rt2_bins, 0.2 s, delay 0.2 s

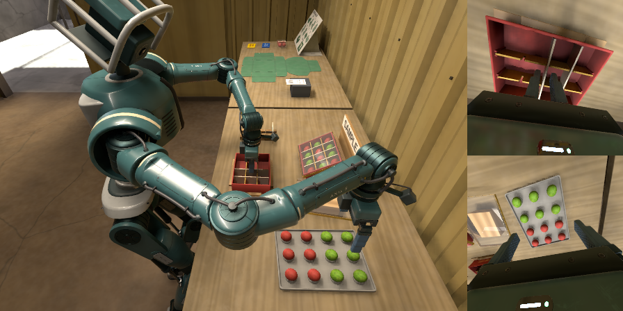R 552 -398 187, -1 0 -100, -26 -97 0, 110. L 394 15 55, 0 0 -100, -24 -97 0, 20. Base. Camera 224 -758 746, 10 78 -62, 99 -16 -4

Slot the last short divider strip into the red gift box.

0 128 128 128 128 128 128 0 134 138 143 128 128 155 209 128 128 128
